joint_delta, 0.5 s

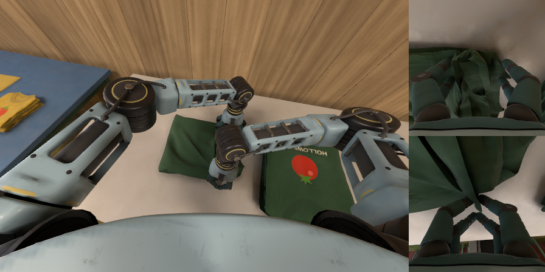R joints 73 34 -95 134 -101 86 30, 241 -55 40, -17 4 -98, -34 -94 3, 1, tips 19 -8 131, 19 9 132, -19 4 131, -19 -5 131. L joints 87 -12 -105 57 -84 76 -34, 469 -111 29, 0 0 -100, -23 -97 0, 85, tips 19 51 131, 19 -51 131, -19 -50 131, -19 50 131. Torso joints 654. Base. Head 0 58. Camera 123 1 539, 53 0 -85, 0 -100 0

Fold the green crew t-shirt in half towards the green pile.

R499426508442507505514499t500530480i500456463m500460464r500541465 L500500500499500500499501t500500500i500500500m500500500r500500500 B494472500 E500500
